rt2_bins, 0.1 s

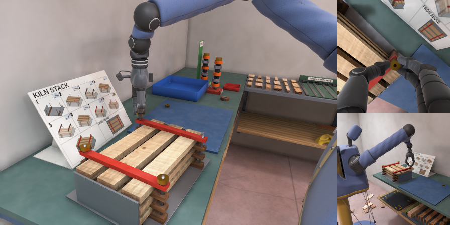R 781 22 1022, 2 -2 -100, 75 -66 3, 16, tips 0 -19 176, 15 18 177, -15 19 178. Base. Camera 193 617 1372, 55 -74 -39, -79 -61 5

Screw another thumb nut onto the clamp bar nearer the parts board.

0 128 128 126 129 129 128 254 128 128 128 128 128 128 128 128 128 128 128 128
